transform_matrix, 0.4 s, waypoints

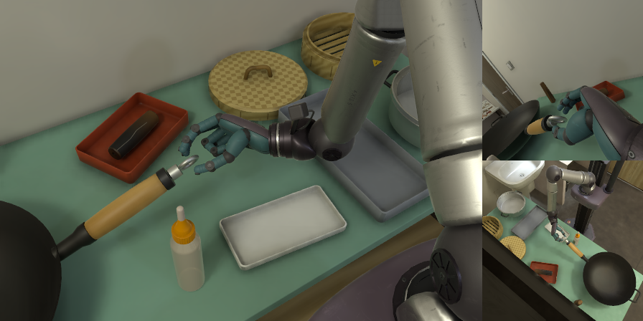R 505 98 1048, 2 94 -34, 98 5 17, 31, tips 15 22 124, 23 68 126, 6 69 125, -10 40 66, -21 39 60. Base. Camera 13 307 1620, 57 -36 -74, -52 -85 1
matrix: -0.179 0.984 0.018 0.505 0.340 0.045 0.939 0.098 0.923 0.174 -0.343 1.048; gripper: 0.031; thumb: 0.015 0.022 0.124; index: 0.023 0.068 0.126; middle: 0.006 0.069 0.125; ring: -0.010 0.040 0.066; little: -0.021 0.039 0.060
base: 0.000 0.000 0.000

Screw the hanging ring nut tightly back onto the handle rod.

matrix: -0.439 0.898 0.024 0.504 0.315 0.128 0.940 0.095 0.842 0.420 -0.339 1.048; gripper: 0.016; thumb: 0.015 0.030 0.124; index: 0.023 0.058 0.126; middle: 0.006 0.061 0.126
